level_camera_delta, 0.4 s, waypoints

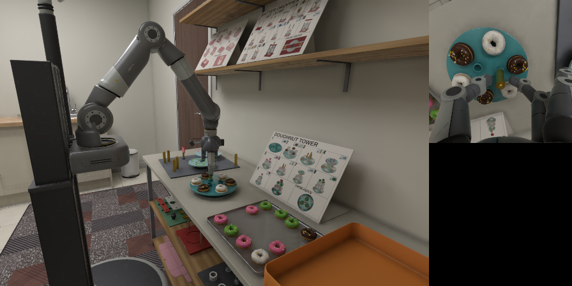R -19 391 1049, -1 100 4, -10 -4 99, 35, tips 0 -30 175, 30 119 162, 0 28 178, -30 113 167. Base. Camera 1246, 0 24 97, 100 0 0

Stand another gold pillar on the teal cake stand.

R494463505500499500501t500499500i500506495m500500500r500507494 B500500500
